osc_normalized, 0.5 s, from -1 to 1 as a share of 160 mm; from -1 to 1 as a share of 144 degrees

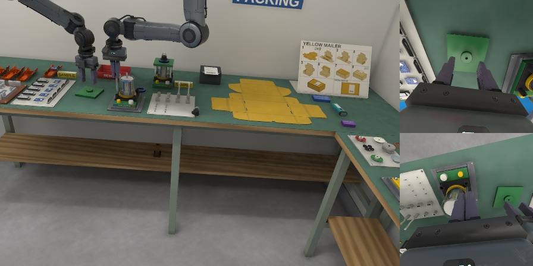R 131 49 956, 0 0 -100, -1 100 0, 6. L 243 211 870, 0 0 -100, -26 -97 0, 50. Base. Camera -1240 -282 1501, 86 -5 -51, 0 -100 9

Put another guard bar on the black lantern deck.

[-0.048, -0.004, -0.057, -0.001, -0.003, 0.000, 0.99, 0.000, 0.000, 0.000, 0.000, 0.000, 0.000, -0.06, 0.000, 0.000, 0.000]
